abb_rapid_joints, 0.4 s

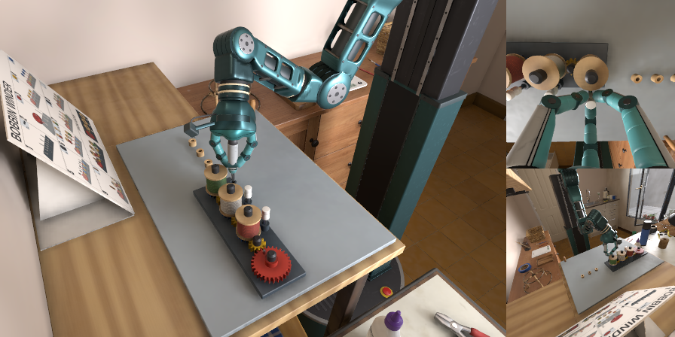R joints 5 17 110 36 -104 130, 484 23 1018, 2 -2 -100, -49 -87 1, 9, tips 0 -12 152, 11 6 152, -12 7 152. Torso joints 800. Base. Camera 761 565 1537, -39 -64 -66, -86 51 1
MoveAbsJ [5.2,17.3,109.9,36.1,-103.9,129.9], vmax, fine, tool0;
g_MoveTo 9.3;
Set_thumb [0.0,-12.4,151.7];
Set_index [11.0,6.3,152.3];
Set_middle [-11.9,6.9,151.8];
Set_torso [799.9];
Set_base [0.0,0.0,0.0];

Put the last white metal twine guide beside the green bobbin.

MoveAbsJ [5.1,15.4,107.9,35.4,-100.3,127.2], vmax, fine, tool0;
g_MoveTo 0.0;
Set_thumb [0.0,-5.9,148.8];
Set_index [0.0,0.3,145.8];
Set_middle [-2.9,-0.2,146.8];
Set_base [-0.1,0.0,0.0];
